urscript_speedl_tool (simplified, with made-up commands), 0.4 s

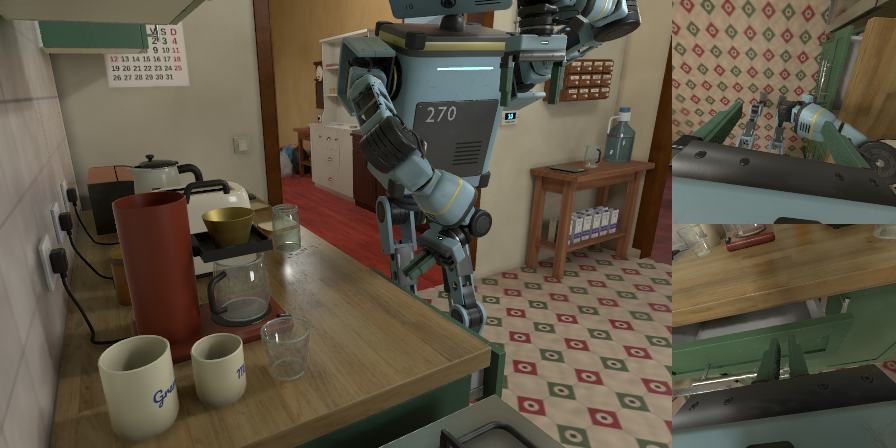R 164 424 948, -79 46 -41, -48 -4 88, 12. L 398 37 934, 0 100 0, -95 0 -31, 110. Camera 1215, -1 30 95, 100 3 0

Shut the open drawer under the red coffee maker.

right: speedl(in_tool([-0.174, 0.069, 0.058, 0.02, -0.02, -0.02]), a=5)
right: rq_move(233)
left: speedl(in_tool([0.000, 0.000, 0.000, 0.00, 0.00, 0.00]), a=5)
left: rq_move(0)
